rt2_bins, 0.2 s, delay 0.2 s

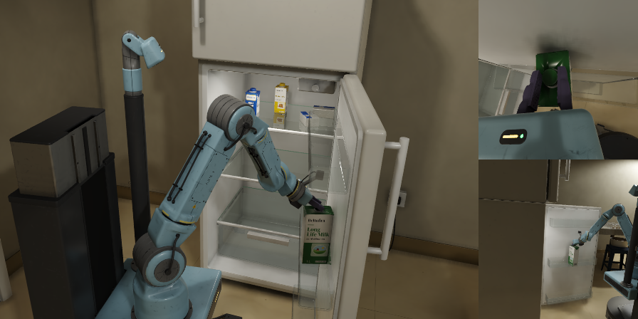R 467 376 708, 78 22 -58, 27 -96 0, 26. Base. Camera 416 -913 1401, -15 91 -39, 98 18 3

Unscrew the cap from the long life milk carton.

0 130 129 128 127 128 165 255 128 128 128
